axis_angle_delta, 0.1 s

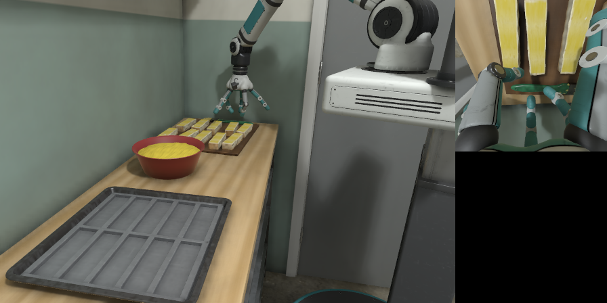R 627 -253 899, 0 0 -100, 80 -60 0, 50, tips 0 -33 147, 112 -36 129, 19 27 146, -19 27 147, -113 -36 129. Base. Camera -24 902 1205, 49 -80 -34, -85 -52 2

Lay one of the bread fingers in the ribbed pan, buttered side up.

position: -1.1 1.0 0.0; rotation: 0.00 0.01 1.00 9.0; gripper: 5.0; thumb: 0.0 0.0 0.0; index: 0.0 0.0 0.0; middle: 0.0 0.0 0.0; ring: 0.0 0.0 0.0; little: 0.0 0.0 0.0
base: 0.0 0.0 0.0
